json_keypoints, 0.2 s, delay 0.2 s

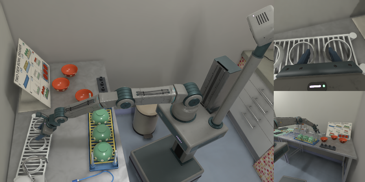R 870 -276 844, 58 -26 -77, -40 -92 0, 65. Base. Camera 845 584 2047, -40 -56 -72, -87 47 11
{"arm": {"points": [800.1, -245.3, 936.9, 887.0, -237.6, 844.3, 853.0, -315.1, 844.6]}, "base": [0.0, 0.0, 0.000]}

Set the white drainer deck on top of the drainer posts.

{"arm": {"points": [800.0, -245.2, 937.0, 880.6, -251.8, 844.4, 859.2, -300.6, 844.6]}, "base": [0.2, 0.0, 0.000]}
